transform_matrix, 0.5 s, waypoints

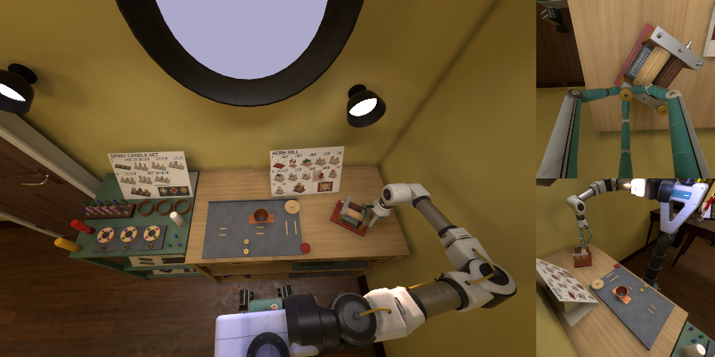R 415 -552 148, 1 -1 -100, 82 -57 2, 20, tips 0 -16 198, 15 9 199, -14 8 199. Base. Camera 43 -19 1186, 54 -4 -84, -8 -100 -1
matrix: 0.568 0.823 0.013 0.415 0.823 -0.568 -0.009 -0.552 0.000 0.015 -1.000 0.148; gripper: 0.020; thumb: 0.000 -0.016 0.198; index: 0.015 0.009 0.199; middle: -0.014 0.008 0.199
base: 0.000 0.000 0.000

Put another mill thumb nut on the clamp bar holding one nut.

matrix: 0.351 0.936 0.021 0.417 0.936 -0.351 -0.004 -0.550 0.004 0.021 -1.000 0.142; gripper: 0.006; thumb: 0.000 0.002 0.192; index: -0.009 -0.007 0.188; middle: 0.011 -0.006 0.188
